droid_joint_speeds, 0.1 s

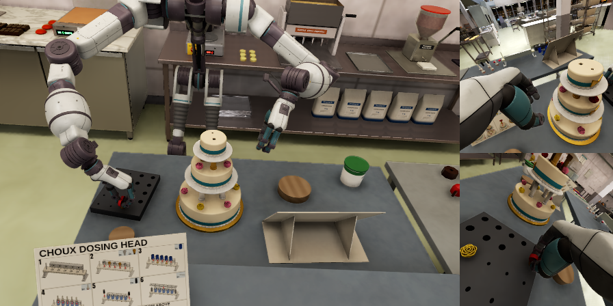R joints 91 36 -93 65 120 -53 -75, 797 -174 71, 0 1 -100, 8 100 1, 6, tips 22 43 152, 30 69 154, 6 69 154. L joints 42 58 -14 117 60 -69 40, 668 323 308, 2 -35 -94, -100 -2 -1, 38, tips 21 -29 153, 30 -88 154, 6 -87 154. Torso joints 493. Base. Camera 1684 205 1021, -79 1 -61, -5 100 8

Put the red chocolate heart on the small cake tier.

[0.28, 0.24, -0.12, 0.51, -0.16, 0.26, 0.78, 1.00, 0.000, 0.000, 0.000, 0.000, 0.000, 0.000, 0.000, 0.000, 0.000, -0.01, 0.00, 0.00, 0.00, 0.00, 0.00, 0.00, 0.68, 0.000, 0.000, 0.000, 0.000, 0.000, 0.000, 0.000, 0.000, 0.000, 0.002, 0.000, 0.000, 0.00]
